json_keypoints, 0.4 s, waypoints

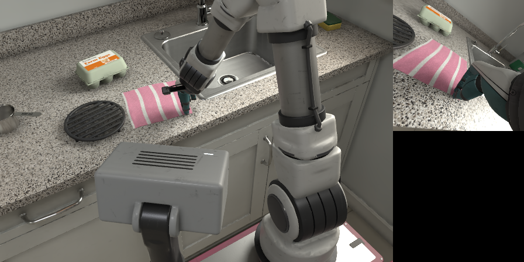R 771 -101 930, 3 -1 -100, 96 -26 3, 0, tips 14 38 126, 17 51 125, 6 43 75, -10 40 66. Camera -6 271 1625, 65 -34 -68, -49 -87 -4
{"arm": {"points": [767.4, -100.3, 1050.1, 761.4, -98.4, 929.8, 780.7, -103.7, 930.5], "thumb": [14.3, 37.6, 125.8], "index": [17.0, 50.7, 125.4], "middle": [6.3, 43.2, 74.7], "ring": [-10.1, 40.0, 65.9]}}

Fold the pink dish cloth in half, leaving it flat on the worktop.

{"arm": {"points": [769.1, -104.0, 1063.6, 754.1, -100.3, 943.1, 791.1, -109.3, 944.3], "thumb": [15.3, 23.8, 123.7], "index": [14.9, 69.7, 126.4], "middle": [6.2, 43.2, 74.8], "ring": [-10.1, 40.2, 65.7]}}
